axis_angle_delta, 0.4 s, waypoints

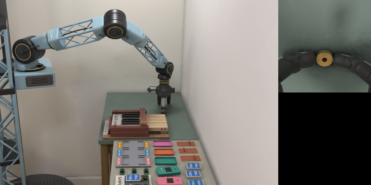R 815 -94 5, 0 0 -100, 40 92 0, 27, tips 0 -26 158, 30 119 162, 0 24 160, -30 125 157. Camera 5 -2009 833, 30 90 -32, 95 -32 0

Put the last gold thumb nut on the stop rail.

position: 0.0 0.0 -0.2; gripper: 0.9; thumb: 0.0 0.4 0.0; index: 0.0 0.6 -0.6; middle: 0.0 -0.3 0.0; ring: 0.0 0.0 0.0
